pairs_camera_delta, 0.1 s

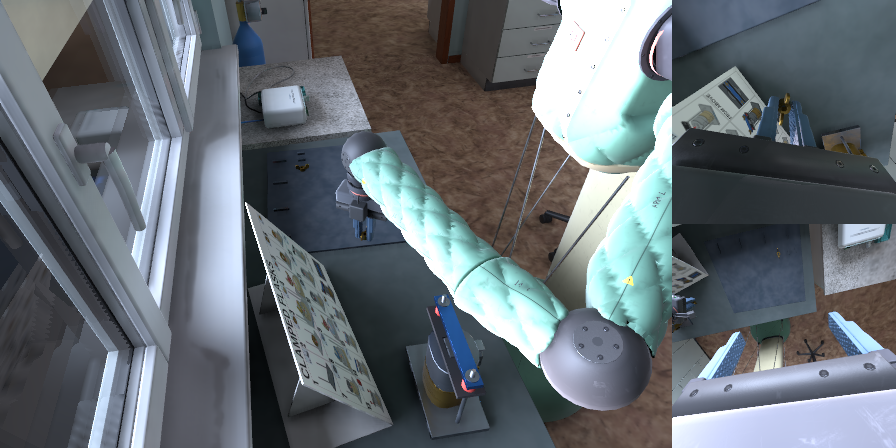R -24 -617 1037, 4 72 69, -16 -68 72, 110. L 63 20 1022, 4 72 69, 91 26 -32, 16. Camera 882, -4 -72 -69

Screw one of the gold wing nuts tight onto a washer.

R: position x=+0 y=+0 z=+0 | L: position x=+22 y=+26 z=-47 rotation rx=-0.4 ry=-6.1 rz=-5.9 grip=-16
